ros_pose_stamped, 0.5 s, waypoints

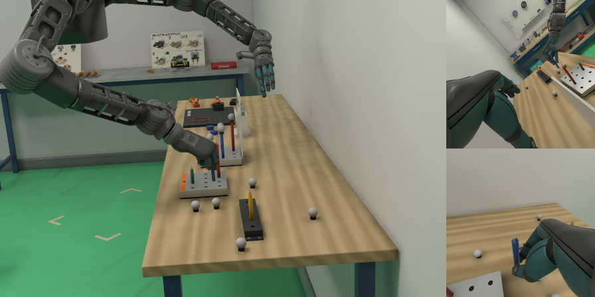R 391 -312 107, 28 44 -85, 84 -54 0, 0, tips 15 35 124, 16 55 126, 7 44 66, -10 42 59. L 582 61 242, 7 -35 -93, 7 94 -34, 96, tips 15 12 123, 21 -106 124, 4 -106 125, -13 -107 122. Camera 398 -1870 585, 2 96 -27, 100 -3 -6
right_pose: {position: {x: 0.3912, y: -0.3125, z: 0.1074}, orientation: {x: -0.845, y: -0.460, z: -0.240, w: 0.133}}
right_gripper: {position: 0.0000}
right_thumb: {thumb_x: 0.0149, thumb_y: 0.0350, thumb_z: 0.1245}
right_index: {index_x: 0.0160, index_y: 0.0554, index_z: 0.1265}
right_middle: {middle_x: 0.0067, middle_y: 0.0444, middle_z: 0.0658}
right_ring: {ring_x: -0.0101, ring_y: 0.0415, ring_z: 0.0586}
left_pose: {position: {x: 0.5824, y: 0.0612, z: 0.2425}, orientation: {x: 0.026, y: 0.983, z: -0.176, w: 0.041}}
left_gripper: {position: 0.0960}
left_thumb: {thumb_x: 0.0150, thumb_y: 0.0120, thumb_z: 0.1231}
left_index: {index_x: 0.0211, index_y: -0.1057, index_z: 0.1242}
left_middle: {middle_x: 0.0040, middle_y: -0.1062, middle_z: 0.1253}
left_ring: {ring_x: -0.0125, ring_y: -0.1069, ring_z: 0.1216}

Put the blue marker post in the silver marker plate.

right_pose: {position: {x: 0.3692, y: -0.2523, z: 0.0795}, orientation: {x: -0.815, y: -0.510, z: -0.231, w: 0.151}}
right_thumb: {thumb_x: 0.0157, thumb_y: 0.0421, thumb_z: 0.1225}
right_index: {index_x: 0.0170, index_y: 0.0474, index_z: 0.1235}
right_middle: {middle_x: 0.0067, middle_y: 0.0444, middle_z: 0.0661}
right_ring: {ring_x: -0.0101, ring_y: 0.0414, ring_z: 0.0589}
left_pose: {position: {x: 0.5824, y: 0.0614, z: 0.2428}, orientation: {x: 0.026, y: 0.983, z: -0.176, w: 0.042}}
